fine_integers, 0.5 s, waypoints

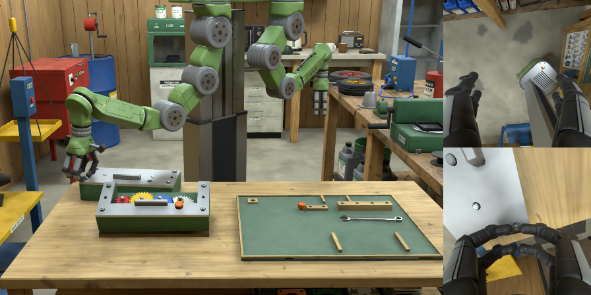R -5 -683 929, -11 -5 -99, 45 -89 0, 10, tips 18 -14 131, 18 12 131, -18 10 131, -18 -10 131. L 69 467 979, 0 0 -100, 66 -76 0, 126, tips 18 74 147, 18 -74 147, -18 -74 147, -18 74 147. Base. Camera 1360 -1325 1498, -70 64 -31, 68 74 0
-474,-68337,92928,30250,7168,-1834,1005,1814,-1401,13108,1842,1204,13115,-1842,1001,13088,-1842,-969,13054,6933,46680,97865,-29413,-10976,32,12610,1842,7400,14657,1842,-7407,14654,-1842,-7407,14654,-1842,7407,14654,0,0,0

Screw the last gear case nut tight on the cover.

-490,-68279,92842,30301,6988,-1842,0,1814,327,11943,1842,-1322,11288,-1842,-1542,11200,-1842,1572,11223,6948,46701,97854,-29411,-10975,44,12610,1842,7402,14656,1842,-7410,14652,-1842,-7410,14653,-1842,7410,14653,3,30,-2
